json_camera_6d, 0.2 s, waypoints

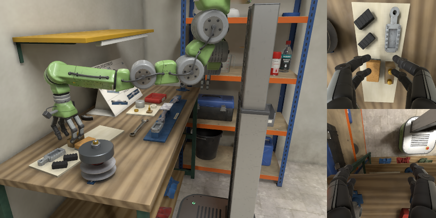R 291 -166 1662, 1 94 34, -25 33 -91, 126, tips 18 -74 147, 18 74 147, -18 74 147, -18 -74 147. L -375 109 957, 3 94 35, -90 -13 42, 49, tips 18 32 146, 18 -32 146, -18 -32 146, -18 32 146. Base. Camera 505, -1 -94 -35
{"right": {"position": [0.291, -0.166, 1.662], "rotation": [0.969, 0.080, -0.236, -0.249, 0.335, -0.909], "gripper": 0.126, "thumb": [0.018, -0.074, 0.147], "index": [0.018, 0.074, 0.147], "middle": [-0.018, 0.074, 0.147], "ring": [-0.018, -0.074, 0.147]}, "left": {"position": [-0.375, 0.109, 0.957], "rotation": [-0.433, 0.328, -0.839, -0.901, -0.126, 0.416], "gripper": 0.049, "thumb": [0.018, 0.032, 0.146], "index": [0.018, -0.032, 0.146], "middle": [-0.018, -0.032, 0.146], "ring": [-0.018, 0.032, 0.146]}, "base": [0.000, 0.000, 0.000]}

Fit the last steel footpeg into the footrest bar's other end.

{"right": {"position": [0.291, -0.166, 1.662], "rotation": [0.968, 0.080, -0.236, -0.249, 0.335, -0.909], "gripper": 0.126, "thumb": [0.018, -0.074, 0.147], "index": [0.018, 0.074, 0.147], "middle": [-0.018, 0.074, 0.147], "ring": [-0.018, -0.074, 0.147]}, "left": {"position": [-0.410, 0.119, 0.936], "rotation": [-0.443, 0.312, -0.841, -0.896, -0.142, 0.420], "gripper": 0.049, "thumb": [0.018, 0.032, 0.146], "index": [0.018, -0.033, 0.146], "middle": [-0.018, -0.032, 0.146], "ring": [-0.018, 0.033, 0.146]}, "base": [0.000, 0.000, 0.000]}
